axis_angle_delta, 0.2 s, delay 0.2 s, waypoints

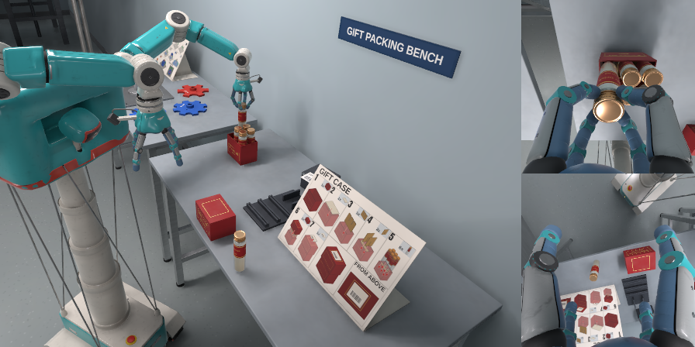R 468 -37 416, 0 0 -100, 0 100 0, 126, tips 0 -73 123, 72 0 123, 0 72 123, -72 0 123. L 284 696 237, 0 0 -100, 96 26 0, 29, tips 0 22 123, 21 0 123, 0 -21 123, -21 0 123. Base. Camera 1082 -638 916, -38 74 -56, 88 48 4

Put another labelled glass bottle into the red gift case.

right position: 0.0 0.0 0.0; thumb: 0.0 0.0 0.0
left position: 0.0 -0.1 -0.5; rotation: 0.81 -0.59 -0.01 0.9; gripper: 1.5; thumb: 0.0 -1.2 -0.5; index: -1.6 0.1 -0.7; middle: 0.1 1.7 -0.8; ring: 1.6 0.1 -0.7
base: 0.0 0.0 0.1
